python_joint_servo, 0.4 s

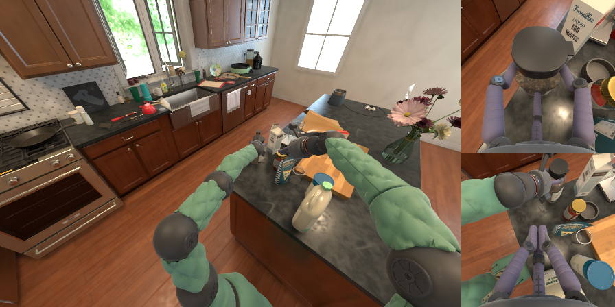R joints -34 36 8 67 15 44 104, 595 242 342, 25 66 -71, 94 2 35, 4. L joints 16 8 74 24 116 -21 82, 748 461 160, 73 38 -57, 65 -64 41, 74. Torso joints 247. Camera 38 58 811, 55 50 -67, 67 -74 0
right.servo_j([-0.594, 0.629, 0.143, 1.174, 0.258, 0.768, 1.808])
right.gripper.move(0.004)
left.servo_j([0.281, 0.132, 1.294, 0.417, 2.017, -0.370, 1.437])
left.gripper.move(0.074)
torso.move(0.247)

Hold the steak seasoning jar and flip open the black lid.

right.servo_j([-0.594, 0.627, 0.144, 1.176, 0.258, 0.767, 1.808])
right.gripper.move(0.007)
left.servo_j([0.274, 0.119, 1.275, 0.441, 2.034, -0.381, 1.422])
left.gripper.move(0.064)
